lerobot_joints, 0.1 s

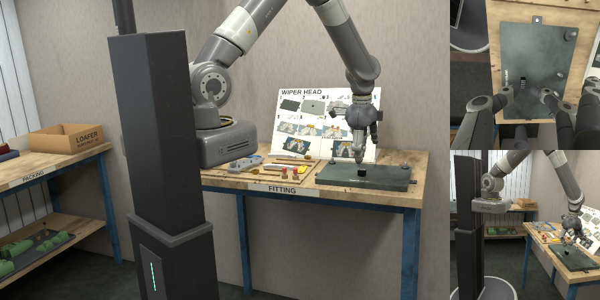R joints 18 39 5 107 -8 38 -48, 585 -106 97, 5 6 -100, 91 40 7, 18, tips 0 -22 176, 30 117 164, 0 20 178, -30 120 161. Torso joints 852. Base. Camera -561 -864 523, 59 76 -27, 77 -63 -9
{"j1.pos": 17.6, "j2.pos": 38.7, "j3.pos": 5.1, "j4.pos": 107.1, "j5.pos": -8.1, "j6.pos": 37.7, "j7.pos": -48.3, "grip.pos": 12, "thumb_x.pos": 0.0, "thumb_y.pos": -21.9, "thumb_z.pos": 175.6, "index_x.pos": 30.3, "index_y.pos": 117.0, "index_z.pos": 163.7, "middle_x.pos": 0.0, "middle_y.pos": 19.8, "middle_z.pos": 177.7, "ring_x.pos": -30.3, "ring_y.pos": 120.4, "ring_z.pos": 160.9, "t1.pos": 851.9, "forward.pos": 0.0, "left.pos": 0.0, "turn_left.pos": 0.0}

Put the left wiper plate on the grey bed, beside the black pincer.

{"j1.pos": 16.9, "j2.pos": 37.0, "j3.pos": 5.1, "j4.pos": 107.7, "j5.pos": -8.5, "j6.pos": 39.2, "j7.pos": -47.9, "grip.pos": 12, "thumb_x.pos": 0.0, "thumb_y.pos": -21.4, "thumb_z.pos": 175.5, "index_x.pos": 30.3, "index_y.pos": 122.0, "index_z.pos": 159.7, "middle_x.pos": 0.0, "middle_y.pos": 20.1, "middle_z.pos": 177.7, "ring_x.pos": -30.3, "ring_y.pos": 125.4, "ring_z.pos": 156.8, "t1.pos": 851.8, "forward.pos": 0.0, "left.pos": 0.0, "turn_left.pos": 0.0}
